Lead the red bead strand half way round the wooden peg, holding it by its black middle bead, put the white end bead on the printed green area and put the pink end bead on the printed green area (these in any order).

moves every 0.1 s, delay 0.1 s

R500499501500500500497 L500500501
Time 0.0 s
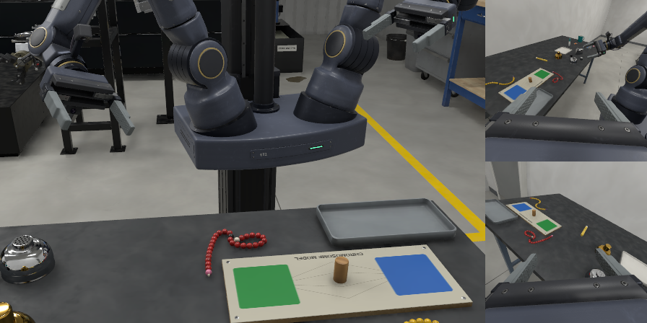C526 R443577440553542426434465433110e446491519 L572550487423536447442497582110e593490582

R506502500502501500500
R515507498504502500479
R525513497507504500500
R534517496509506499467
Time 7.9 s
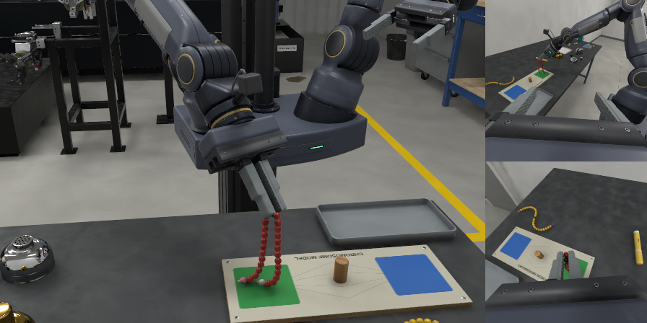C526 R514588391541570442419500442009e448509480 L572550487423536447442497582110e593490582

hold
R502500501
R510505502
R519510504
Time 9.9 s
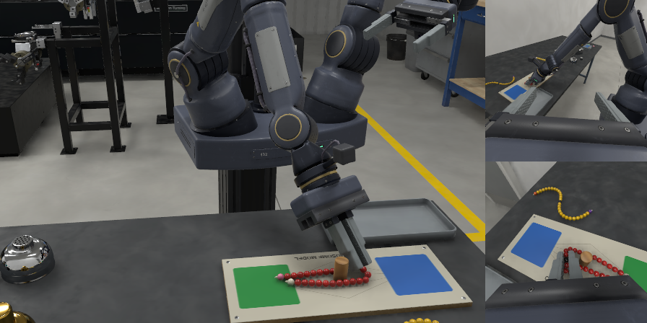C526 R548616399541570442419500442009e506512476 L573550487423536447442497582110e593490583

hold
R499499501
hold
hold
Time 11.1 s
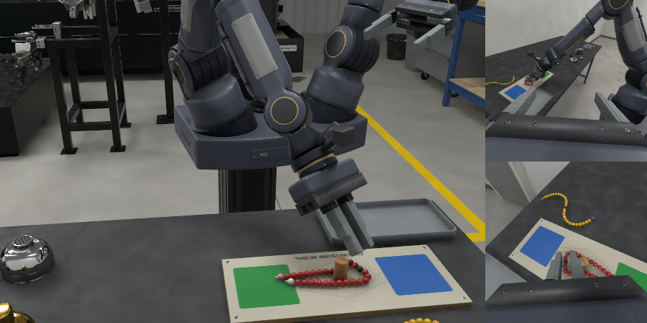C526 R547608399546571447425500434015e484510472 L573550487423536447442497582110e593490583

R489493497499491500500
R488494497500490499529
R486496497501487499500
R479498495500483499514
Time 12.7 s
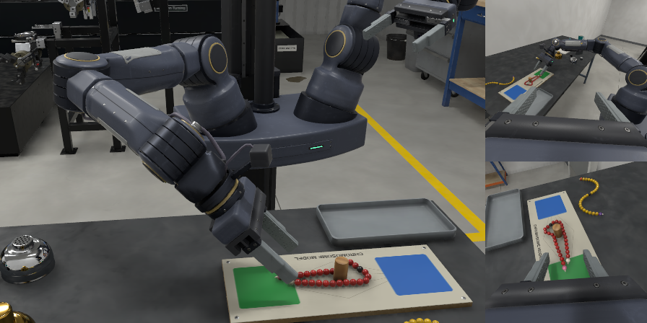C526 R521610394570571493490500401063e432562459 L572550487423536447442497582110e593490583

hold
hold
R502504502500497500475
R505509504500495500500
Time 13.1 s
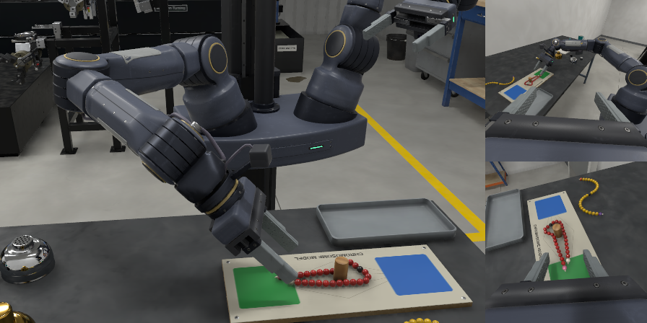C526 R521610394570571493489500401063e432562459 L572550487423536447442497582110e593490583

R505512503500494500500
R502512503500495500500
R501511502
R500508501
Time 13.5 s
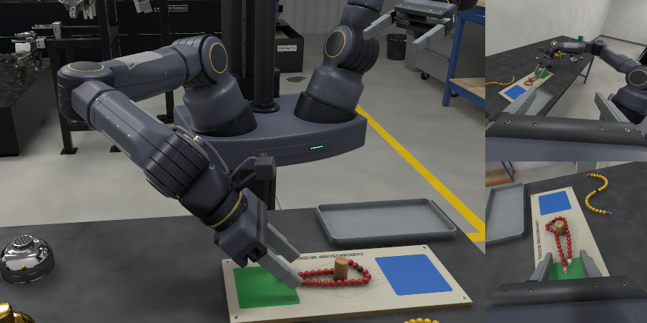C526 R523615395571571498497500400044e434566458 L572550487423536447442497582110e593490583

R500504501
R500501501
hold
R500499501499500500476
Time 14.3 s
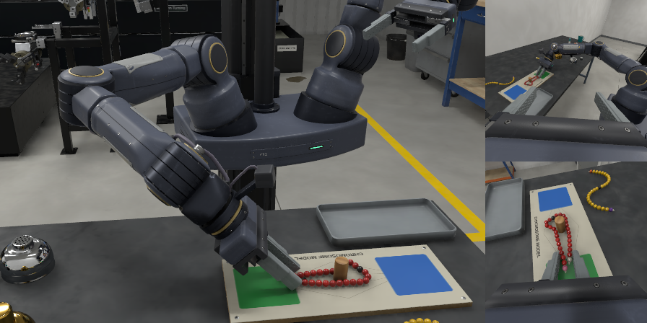C526 R523617395571571498498500400019e434568458 L572550487423536447442497582110e593490583

hold
hold
hold
hold
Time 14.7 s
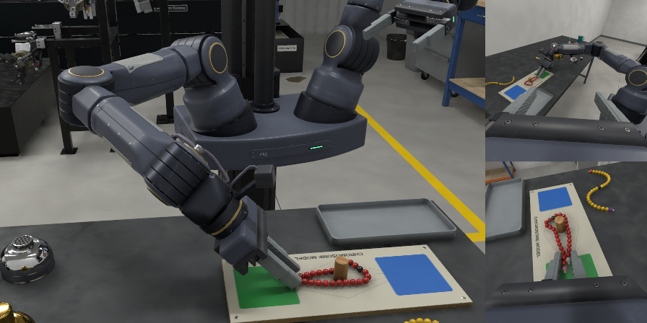C526 R523617395571571498498500400018e434568458 L572550487423536447442497582110e593490583

hold
hold
R495497500
R489495499
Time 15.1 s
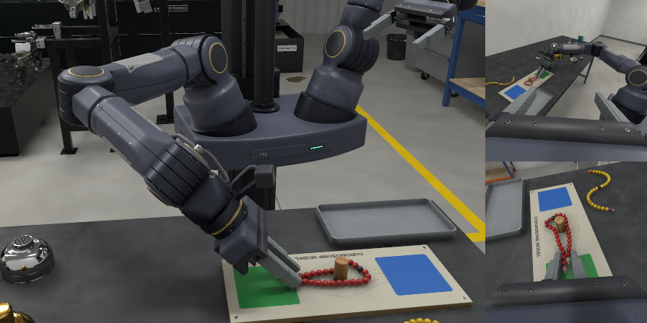C526 R523617395571571498498500400018e434568458 L572550487423536447442497582110e593490583

R486496498
R486498498
R487501498
R489502499500500500510
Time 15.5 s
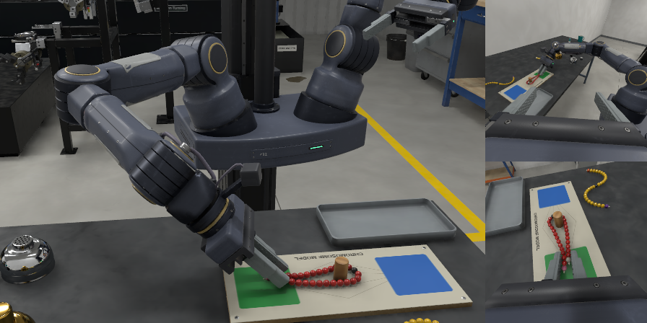C526 R517616393571571498498500400018e432568459 L572550487423536447442497582110e593490583

R493502500
hold
hold
hold
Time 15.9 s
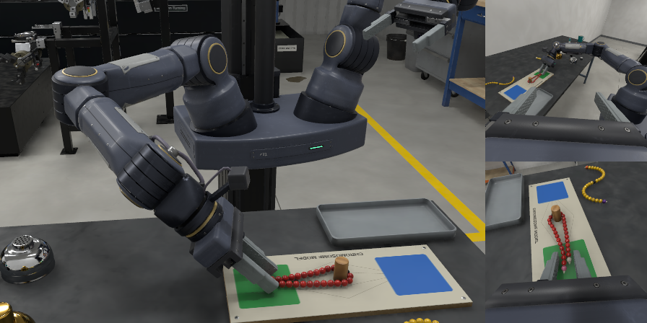C526 R514617393571571498497500400028e431568460 L572550487423536447442497582110e593490583

hold
hold
hold
hold
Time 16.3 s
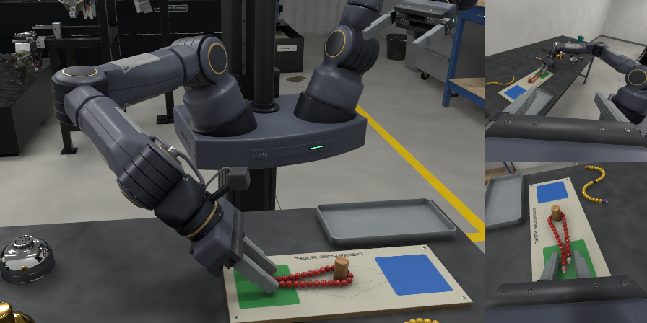C526 R514617393571571498497500400028e431568460 L572550487423536447442497582110e593490583

R500488501500500501510
R499475501500500501529
R496463501500500500500
R491457501500500499537
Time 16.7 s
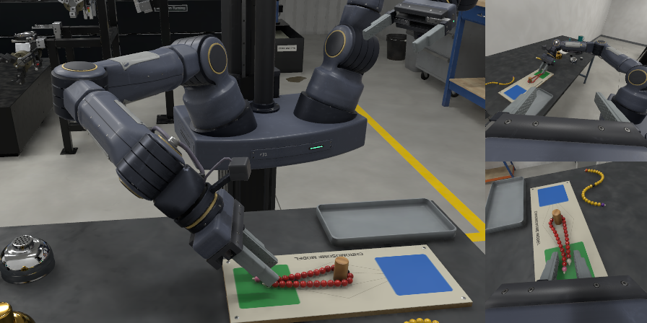C526 R514612393570571498497500400028e431565460 L572550487423536447442497582110e593490583

R485455501
R481462502e495478507
R482472502
R487481501
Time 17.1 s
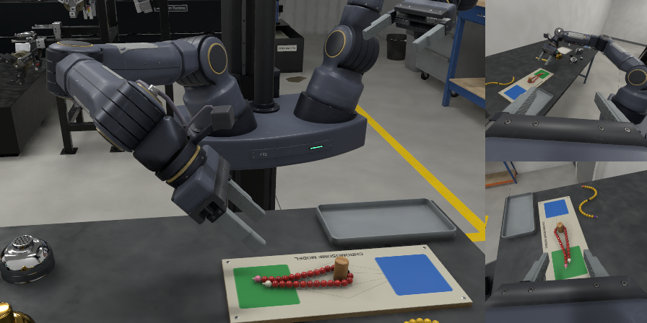C526 R508594393571571498497500400065e428556463 L572550487423536447442497582110e593490583

R493489501
hold
hold
hold
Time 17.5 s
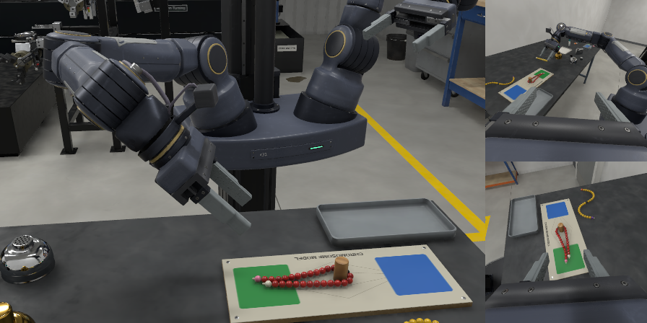C526 R504589393571571498497500400065e427553464 L572550487423536447442497582110e593490583

hold
hold
hold
hold
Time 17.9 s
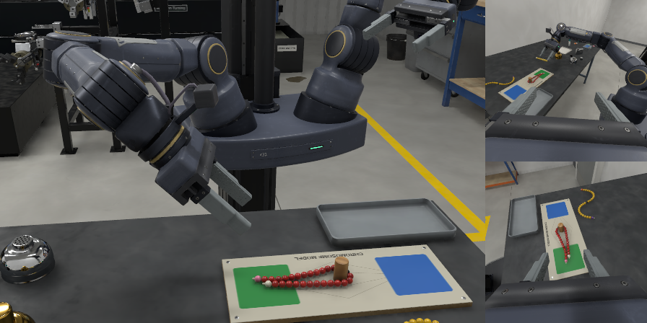C526 R504589393571571498497500400065e427553464 L572550487423536447442497582110e593490583

hold
hold
hold
hold
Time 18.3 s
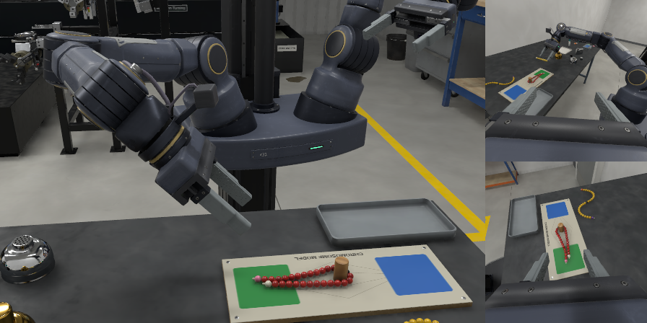C526 R504589393571571498497500400065e427553464 L572550487423536447442497582110e593490583

done
